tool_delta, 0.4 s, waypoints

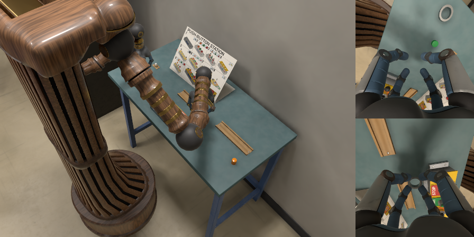R 137 1355 1129, 1 100 0, -96 1 29, 34, tips 0 -26 178, 28 0 179, 0 28 178, -26 0 178. L -216 1350 1467, 0 100 0, -42 0 91, 52, tips 0 36 178, 36 0 178, 0 -36 179, -36 0 179. Base. Camera 1458, 1 78 62, 100 -1 0

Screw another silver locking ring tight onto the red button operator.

R526586494499500439485t500510495i485500493m500486493r513500493 L500500500500500500499t500500500i500500500m500500500r500500500 B500500500
